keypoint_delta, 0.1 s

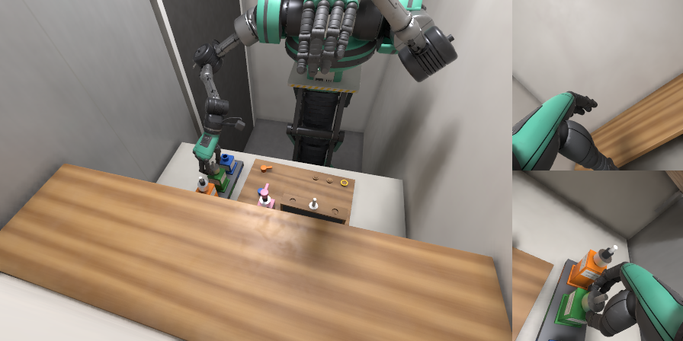R -208 711 583, 1 100 1, -52 1 -85, 29, tips 14 25 124, 24 69 125, 6 68 125, -10 41 57, -21 40 52. L 71 230 395, -14 87 -48, 24 50 83, 96, tips 15 12 123, 21 -106 124, 4 -106 125, -13 -107 122, -28 -104 102. Base. Camera 855, -6 78 62, 100 8 0

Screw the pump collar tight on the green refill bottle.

R500502499502501475495501525t503513497i499494499m500495499r499501499l500500500 L500500499t500500500
